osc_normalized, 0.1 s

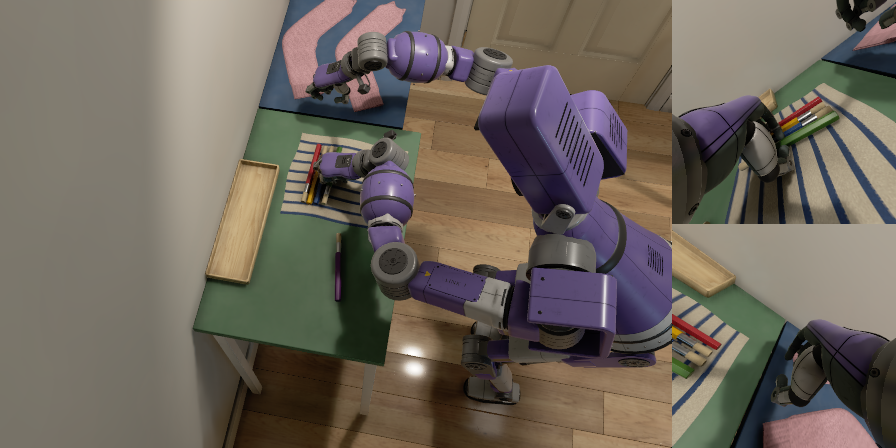R 636 -357 57, 0 0 -100, 100 0 0, 16, tips 17 25 106, 17 68 108, 7 44 74, -10 41 66. L 590 -162 7, 20 0 -98, -98 0 -20, 3, tips 17 -34 107, 18 -58 107, 7 -45 65, -11 -42 57. Base. Camera 385 613 1402, 11 -42 -90, -98 -21 -2

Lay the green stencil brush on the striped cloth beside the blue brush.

[0.000, 0.000, 0.000, 0.000, 0.000, 0.000, 0.67, 0.000, 0.000, 0.000, 0.000, 0.000, 0.000, 0.000, 0.000, 0.000, 0.000, 0.000, 0.000, 0.001, -0.001, 0.003, 0.000, 0.000, 0.000, 0.99, -0.001, 0.008, 0.004, -0.001, -0.006, 0.004, 0.000, 0.000, 0.000, 0.000, 0.000, 0.000, 0.000, 0.000, 0.000]
